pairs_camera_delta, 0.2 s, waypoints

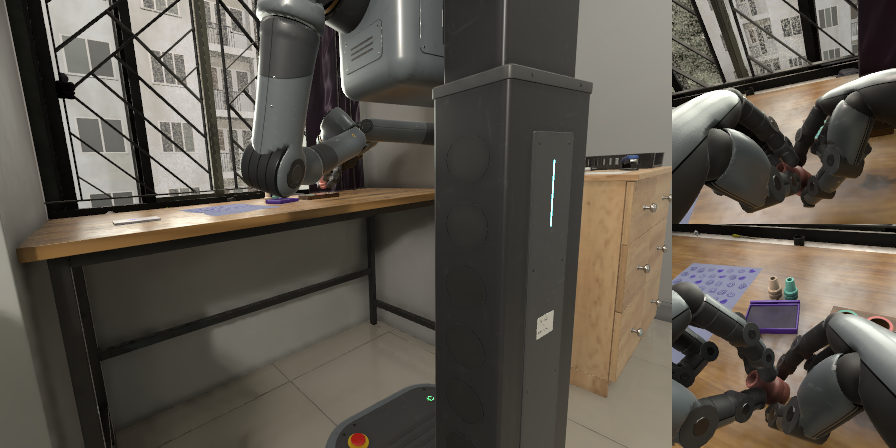R -34 -130 1050, -31 86 -41, -70 9 71, 8, tips 15 30 123, 25 65 124, 6 44 69, -13 40 61. L -43 -155 1026, 13 76 63, 79 31 -53, 6, tips 16 -36 123, 24 -56 124, 6 -61 124, -14 -43 56. Base. Camera 854, -5 -99 -16

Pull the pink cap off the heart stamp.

R: position x=+0 y=+0 z=+0 grip=-8 thumb thumb_x=+4 thumb_y=+19 thumb_z=-6 index index_x=-2 index_y=-19 index_z=-7 middle middle_x=+0 middle_y=+0 middle_z=-2 ring ring_x=+0 ring_y=+0 ring_z=-2 | L: position x=-3 y=-5 z=-4 grip=-6 thumb thumb_x=+3 thumb_y=-22 thumb_z=-9 index index_x=-1 index_y=+9 index_z=-4 middle middle_x=+0 middle_y=+11 middle_z=-5 ring ring_x=+0 ring_y=+0 ring_z=+0 | base forward=+0 left=+0 turn_left=+0.0
